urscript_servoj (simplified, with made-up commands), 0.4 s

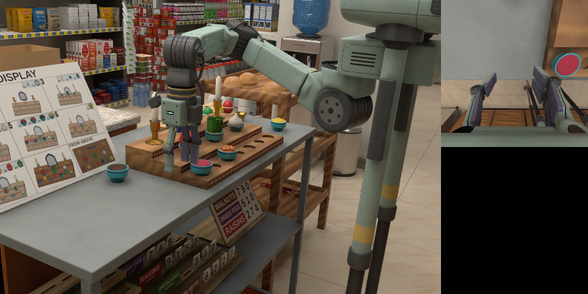R joints 15 110 -81 118 -68 88 104, 502 303 96, 0 0 -100, 0 -100 0, 70. Torso joints 611. Base. Camera -79 1165 475, 46 -83 -31, -87 -50 5
servoj([0.2642, 1.9202, -1.4079, 2.0620, -1.1860, 1.5403, 1.8228])
rq_move(107)
set_torso([0.611])
set_base([0.000, 0.000, 0.0000])

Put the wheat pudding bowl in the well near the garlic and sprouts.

servoj([0.2693, 1.9211, -1.4040, 2.0361, -1.1827, 1.5520, 1.7946])
